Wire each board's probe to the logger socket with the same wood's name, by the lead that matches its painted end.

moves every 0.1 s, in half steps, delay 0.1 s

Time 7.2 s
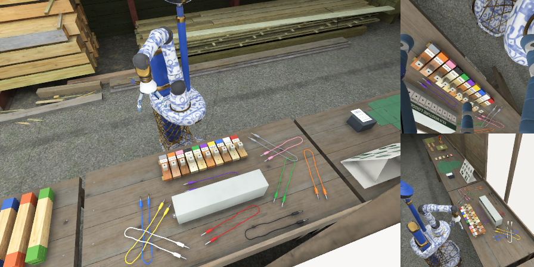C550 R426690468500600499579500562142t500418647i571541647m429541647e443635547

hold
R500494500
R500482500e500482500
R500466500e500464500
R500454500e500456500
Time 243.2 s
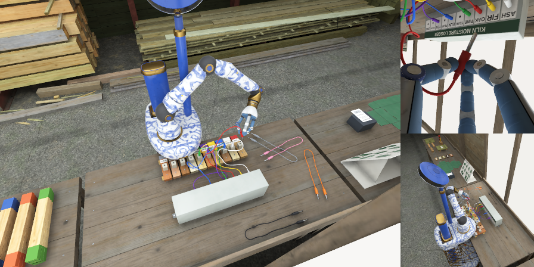C550 R552715433468546417581467450005t500478646i507501648m498501645e503644482

R513514533514462536500t500516493i474488481m520489485
R509552526510470528500t500518491i471487478m522487482
R507584519507482519500t500513494i477490484m517490488
R505590510503492509500
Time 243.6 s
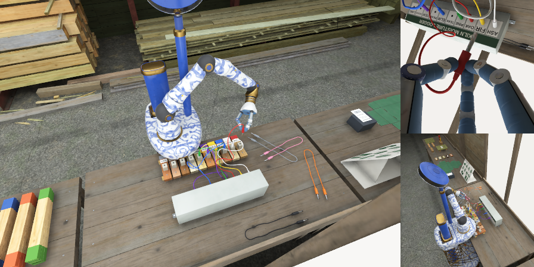C550 R555720441478548415596495473006t500478646i507501648m498501645e503645483

R501580504503496503500t500515494i475488482m519489486
R499558502t500517492i472487479m521488483
R500540500t500519491i470486477m523487481
R500520500t500517492i473488480m520488484
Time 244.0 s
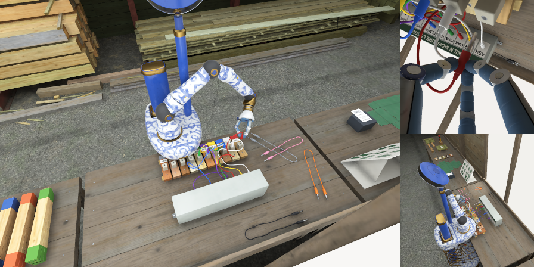C550 R556737443480548415597500477006t500477646i507501648m498501645e509654486

R498504499501500498500t500513494i477490484m517491488
hold
hold
R501502498504500501500
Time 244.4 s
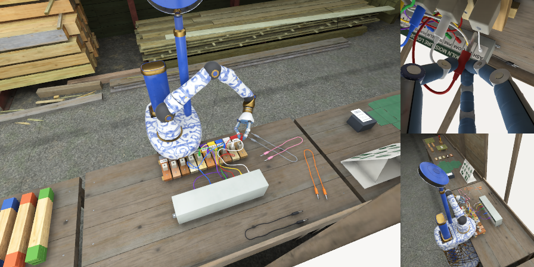C550 R556739443480548415597499477006t500477646i507501648m498501645e509655486

R501504496508500502500
R501506496
R500510500
R499512502
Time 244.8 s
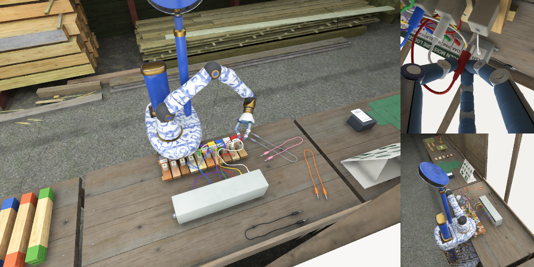C550 R556740442480551416597501477006t500477646i507501648m498501645e510654485

R500508500
R501504498
hold
hold
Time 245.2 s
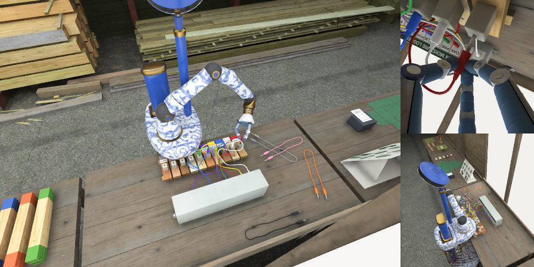C550 R557742442480551416597501477006t500477646i507501648m498501645e510656485

hold
R500508500t500520490i470486476m524486480
R498516499t500522489i467484473m526485477
R500520500t500522489i467484472
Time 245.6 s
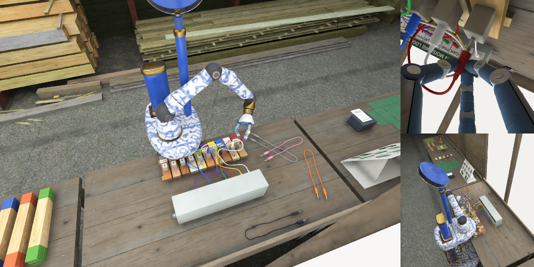C550 R556744442480551416597501477005t500478646i507501648m498501645e511656485

R500524500t500525486i464483467m530483472
R501524498t500528484i462481462m532482467
R499522498t500531481i460480457m535481462
R501522496
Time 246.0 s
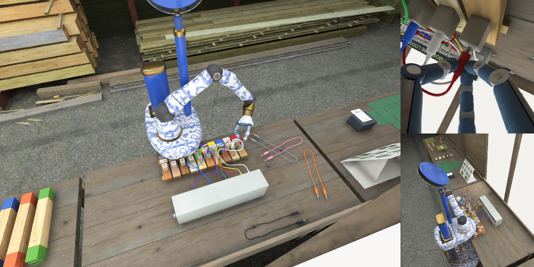C550 R556747443479551416597501477005t500478645i506500648m497501645e512659486

R501520496t500530482m535481463
hold
R502510494
Ri460480458
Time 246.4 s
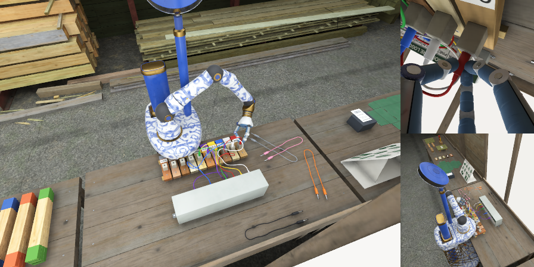C550 R556749443479551416597501477004t500478645i506500648m497501645e513660486

hold
hold
R502510494
hold
R501504496
R499498496
R499498496
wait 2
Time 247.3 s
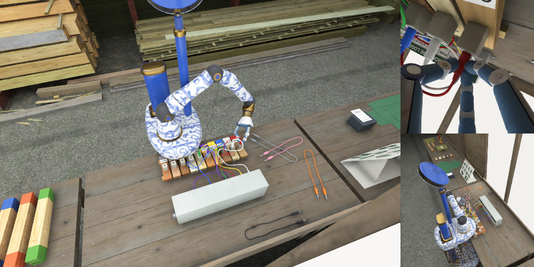C550 R556749443480551417597501477004t500478645i506501648m498501645e512660486

Rt500495499i488496491m505498495
Rt500483499i504506499m492505501
Rt500484498
R498498499t500481499i503505500
Rt500492501
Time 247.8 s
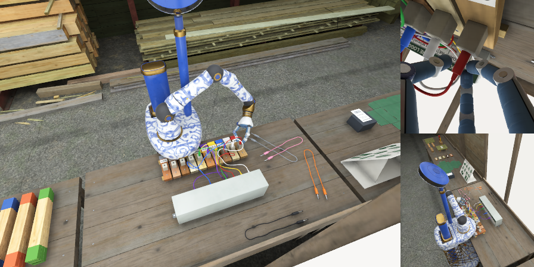C550 R556749442480551416597501477019t500465644i508504646m493504645e512660486

Rt500499502m499501501
hold
Rt500503502
hold
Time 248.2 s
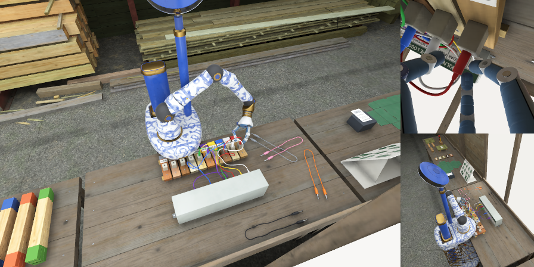C550 R556749442480551416597501477027t500459645i510506647m490506646e512659486

hold
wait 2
R509484526
R518472549502502499500
R517484547513510491500
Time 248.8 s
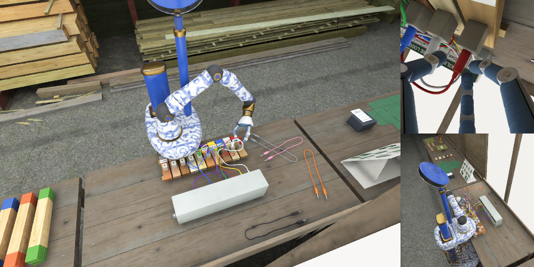C550 R557747445480551417597501477026t500460647i510506647m490506647e512659487

R513504533523516486500
R508522515521514487500
R501532504511508493500
R500524500505502497500
